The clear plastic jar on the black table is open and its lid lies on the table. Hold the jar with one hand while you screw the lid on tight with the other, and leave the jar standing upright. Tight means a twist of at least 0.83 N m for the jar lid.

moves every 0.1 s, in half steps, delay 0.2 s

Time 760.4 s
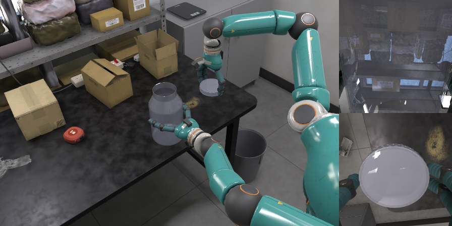C541 R525673493500600500444500583087t500444646i512548647m488549647e599625494 L483691466438500578422500438118t500570646i512435647m488434647e532665352

R464430482501484498500
R471464485500490500500
R475480487500494500500e455518502
R474482489500496500500e464500493
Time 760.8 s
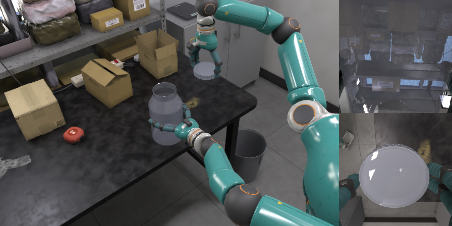C541 R519657489500600500434500575087t500444646i512548647m488549647e586631497 L484691466438500578422500438118t500570646i512435647m488435647e532665352

R474482489500494500500e473486486
R477482488500494500500e483470479
R471482485500494500500e490452467
R458484477500490500500e486430448
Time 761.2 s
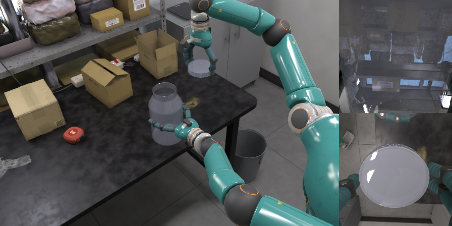C541 R514653486500600500431500572087t500444646i512548647m488549647e580628494 L483691466438500578422500438118t500570646i512435647m488435647e532665352

R442490468500488500500e472428433
R434494462500486500500e455444432
R425498461499484502500e439464434
R418500458499482502500e427484437
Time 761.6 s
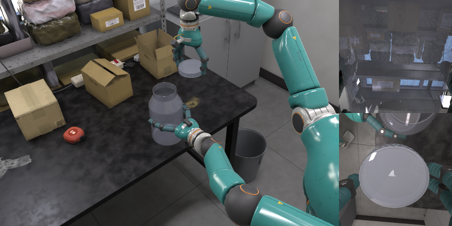C541 R502650480501600500425501566087t500444646i512548647m488549647e573614481 L484691466438500578422500438118t500570646i512435647m488435647e532665352

R422506459499482502500e427502448
R433510464500484500500e434514460
R448516473500490500500e449518471
R463518479499494502500e467514481
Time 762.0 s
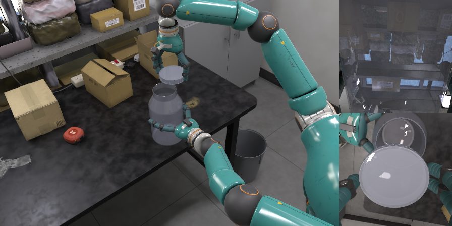C541 R486651471501600500417501555087t500444646i512548647m488549647e558613470 L484691466438500578422500438118t500570646i512435647m488435647e532665352

R479516489e485510494
R493514497
hold
hold
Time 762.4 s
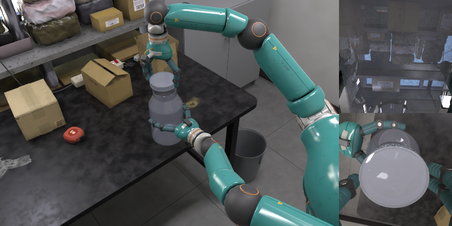C541 R481654467500600500415500553087t500444646i512548647m488549647e553616467 L484691466438500578422500438118t500570646i512435647m488435647e532665352

R500500500
hold
Rt500503500m500498500
R498506499499500493500t500507500i500496500m500495500
R495512498493500486500t500511500i500493500m500492500
R493516497491500485500t500512500i500491500m500490500e460532487
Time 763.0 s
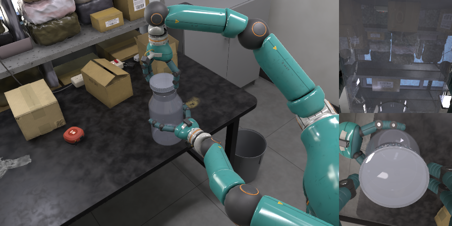C541 R481655468500600499415501553087t500445645i512548647m488549647e552616467 L484691466438500578422500438118t500570646i512435647m488435647e532665352

R496516500492500488500t500513500i500489500m500488500e462540501
R500514504495500491500
R502512501497500497500m500488500
R506506496
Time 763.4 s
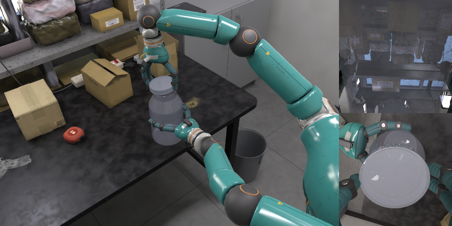C541 R480658467510599494416512552084t500447645i512547647m488549647e545623465 L484691466438500578422500438118t500570646i512435647m488435647e532665352

R509502495501500503500
R509502495503500503500
R504504495504500506500
R503504499507500510500
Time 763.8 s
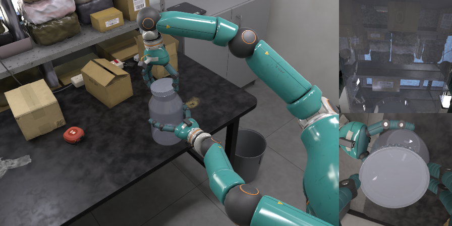C541 R482659467510599494416512552084t500447645i512547647m488548647e548622468 L484691466438500578422500438118t500570646i512435647m488435647e532665352

R501506498508500512500
R500504500506500511500
R498504499503500508500
R497502501
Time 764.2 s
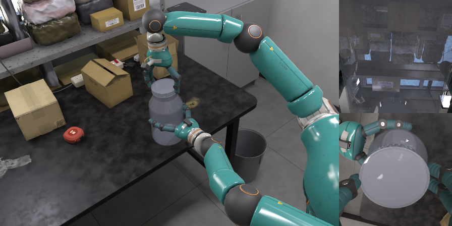C541 R482660466503600499415503553084t500447645i512547647m488548647e553621473 L484691466438500578422500438118t500570646i512435647m488435647e532665352

hold
hold
hold
R500506500t500516500i500488499m500486499
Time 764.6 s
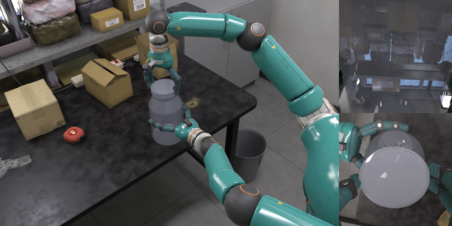C541 R482661466500600500415500553084t500447645i512547647m488548647e554621473 L484691466438500578422500438118t500570646i512435647m488435647e532665352

R500510500t500524499i500482499m500480499
R499512502t500525498i500481498m500479498
R499510502500502500500t500526498i500480498m500478498
R500506500502516501500
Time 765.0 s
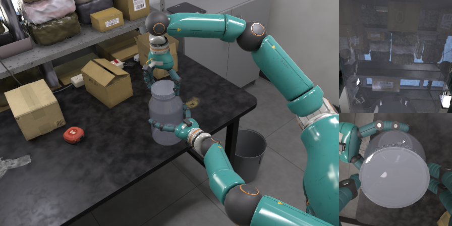C541 R482662466500600500415500553083t500447645i512546647m488548647e554621474 L484691466438500578422500438118t500570646i512435647m488435647e532665352

R500504500500534500500
R499504502500556500500
R499504502500576500500
R502504501500596500500
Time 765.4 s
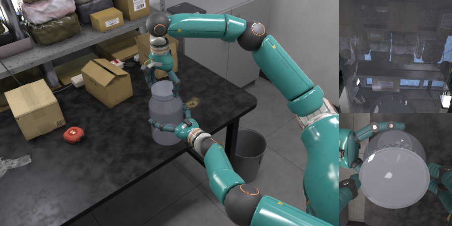C541 R482662467500600500430500571083t500447645i512546646m488548646e555621474 L484691466438500578422500438118t500570646i512435647m488435647e532665352

R502504501500608500500
R502504501500612500500
R502506501500614500500e501496498
R503506499500616500500
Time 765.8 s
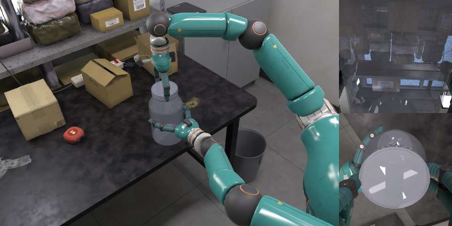C541 R482662467500600500497500600083t500447645i512546646m488548646e555619473 L484691466438500578422500438118t500570646i512435647m488435647e532665352

R503504499498616499500
R502504496498614499500
R502506496500614500500
R502506496500614500500e502498501
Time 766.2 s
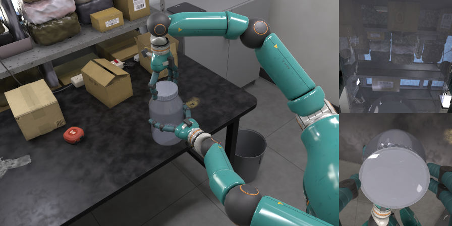C541 R482663467500600500573500569083t500448645i512547646m488548646e556617472 L484691466438500578422500438118t500570646i512435647m488435647e532665352

R500504496500614500500
R500506496500614500500e499504506
R500506496500614500500
R500506496500614500500e501502503
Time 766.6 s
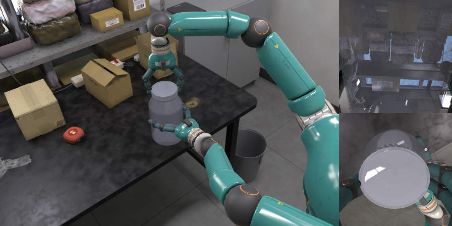C541 R483663467500600500600500492083t500447645i512547646m488548646e556616471 L483690466437500578422500437118t500570646i512435647m488435647e532665352

R498504495502616501500e500502500
R497506497502616501500e498504504
R495506496499614502500
R495506498499612502500e499498497
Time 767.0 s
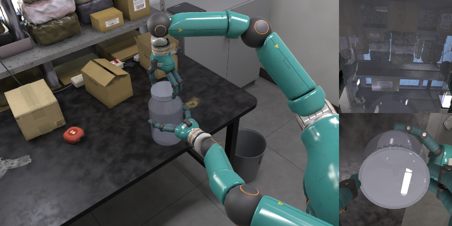C541 R483663466501600500561500421083t500447645i512546646m488548646e556617472 L483690466437500578422500437118t500570646i512435647m488435647e532665352

R495504498502608501500e497504501
R496506498502598501500
R496506498500586500500e498502499
R496504498500574500500e496504500
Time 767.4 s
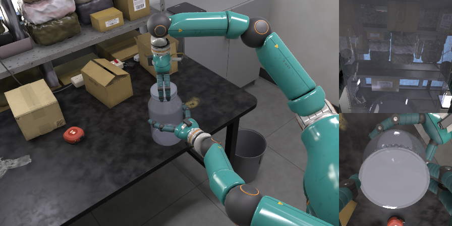C541 R482663466500600500488500401083t500447645i512546646m488548646e556616472 L483690466437500578422500437118t500570646i512435647m488435647e532665352

R496504500500562500500
R497506501501548498500
R497504501503538499500
R497504501502532501500
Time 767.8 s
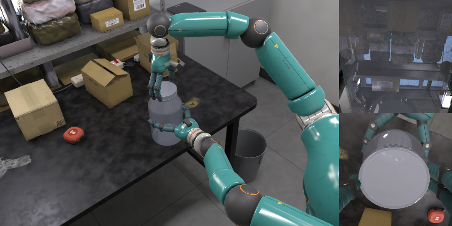C541 R482663466500600499445500416083t500447645i512546646m488548646e556616471 L483690466437500578422500437118t500571646i512435647m488435647e532665352

R497506503500528500500
R498506505501520498500
R497504503
Lt500482504i500513502m500513502
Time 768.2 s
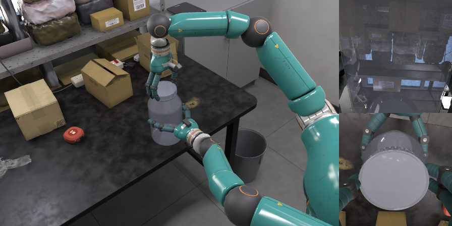C541 R482663466500600499433500426082t500447645i512545646m488548646e556616471 L483691466439500579421500439119t500571646i512436647m488435647e532665351

hold
Rt500520499i500487499m500484499 Lt500486504i500510502m500510502
Rt500507500i500496500m500494500 Lt500496502i500503501m500503501
R497502501t500499500i500501500m500501500 Lt500501500i500499500m500499500
R497500501t500498500i500502500m500502500 Lt500502500i500498500m500498500
R500498500t500497500i500503500m500503500 Lt500502500i500497500m500497500
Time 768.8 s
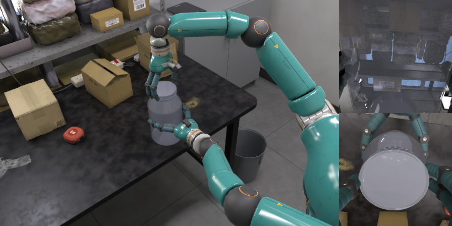C541 R482663466500600500433500426084t500446645i512545646m488548646e556616470 L484691466439500579421500439121t500573646i512435647m488435647e532665351

R500492500t500497500i500504500m500504500 Lt500503500i500496501m500496501
R500482500t500490500i500515500m500511500 Lt500510495i500487496m500487496
R500468500t500484500i500521500m500518500 L503498493t500518488i500480490m500480490
R500456500t500489501i500519500m500516500 L511498485t500520485i500476486m500476486e493482486
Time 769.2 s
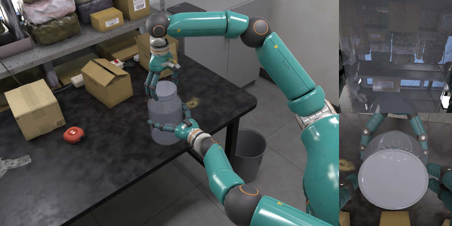C541 R482662466500600500431500428092t500442645i512549646m488552646e556615469 L484691466438500578422500438126t500577645i512430647m488430647e532665352

R503448497t500493500m500511500 L521498472t500514490
R511446496 L531498459t500506495
R526456492t500499500m500501500e517490505 L537494451i500496497
R539468486t500501500 L542490449
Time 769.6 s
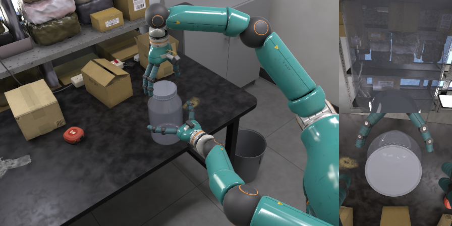C541 R483652466500600500431500428125t500428645i512570646m488570646e555613466 L487691462438500578422500438126t500597631i512406635m488406635e529661347

R543478486t500501500 L545488448e483470460
R541486487 L542486449e486468461
R528492491 L535484454
R518496495 L529486463
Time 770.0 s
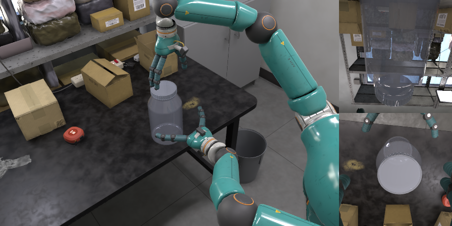C541 R490646463500600500431500428125t500429645i512571646m488570647e562611470 L496689451438500578422500438126t500597630i512404633m488404633e525655338

L520490474
L512492483
R500500500 L505496493
hold
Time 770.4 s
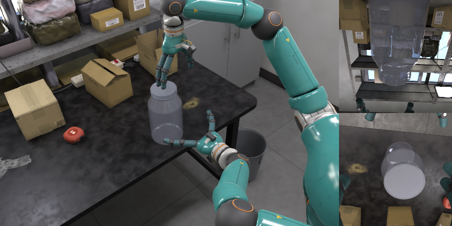C541 R494645462500600500431500428125t500429645i512571646m488570647e564611472 L502686443438500578422500438126t500597630i512404633m488404633e524652333

hold
L500500500
hold
hold
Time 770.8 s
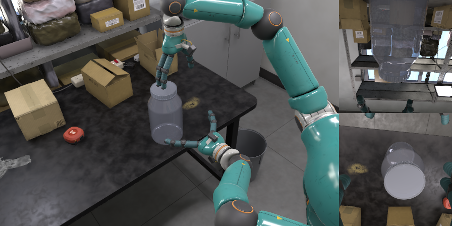C541 R494645462501600500431500428125t500429645i512571646m488570647e564610472 L502686443438500578422500438126t500597630i512404633m488404633e524652333

hold
hold
hold
hold
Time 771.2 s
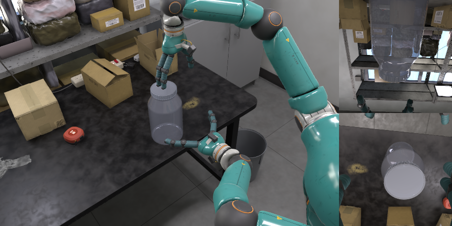C541 R494645462501600500431500428125t500429645i512571646m488570647e564610472 L502686443438500578422500438126t500597630i512404633m488404633e524652333

hold
hold
hold
hold
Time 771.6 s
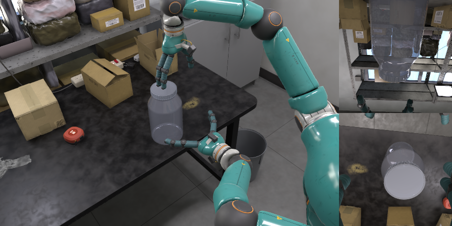C541 R494645462501600500431500428125t500429645i512571646m488570647e564610472 L502686443438500578422500438126t500597630i512404633m488404633e524652333

done
